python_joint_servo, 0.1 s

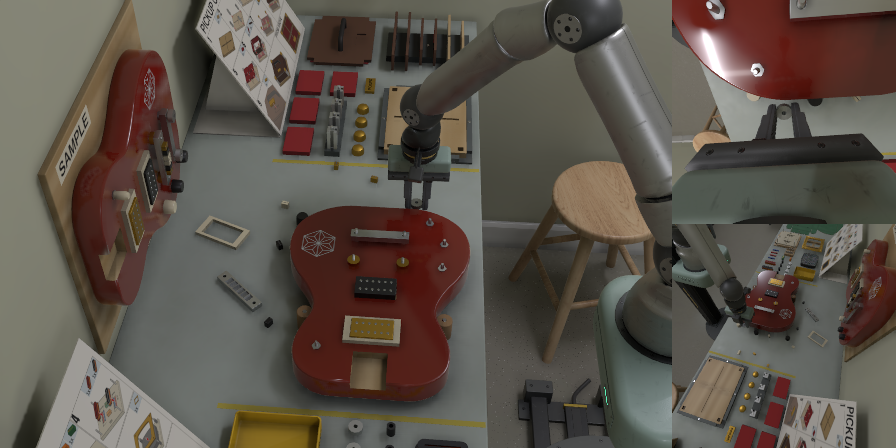R joints 41 36 7 107 -7 37 -122, 446 -291 56, 0 0 -100, 100 3 0, 20. Torso joints 506. Base. Camera 458 931 1207, 8 -70 -70, -100 -10 -2
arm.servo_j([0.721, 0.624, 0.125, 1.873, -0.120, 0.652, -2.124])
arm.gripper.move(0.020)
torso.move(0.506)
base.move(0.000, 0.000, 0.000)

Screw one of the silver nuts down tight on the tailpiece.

arm.servo_j([0.742, 0.540, 0.184, 1.882, -0.141, 0.732, -2.236])
arm.gripper.move(0.000)
